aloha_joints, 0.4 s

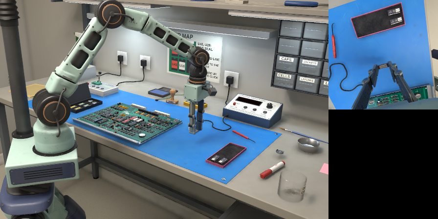R joints -13 31 -13 91 8 58 51, 562 34 69, 2 0 -100, -80 -59 -2, 36. Torso joints 338. Base. Camera 84 -1146 617, 26 90 -35, 96 -28 1
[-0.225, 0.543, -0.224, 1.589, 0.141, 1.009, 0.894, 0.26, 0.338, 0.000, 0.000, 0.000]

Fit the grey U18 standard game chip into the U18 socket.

[-0.419, 0.374, -0.207, 1.850, 0.101, 0.918, 1.100, 0.22, 0.338, 0.000, 0.000, 0.000]
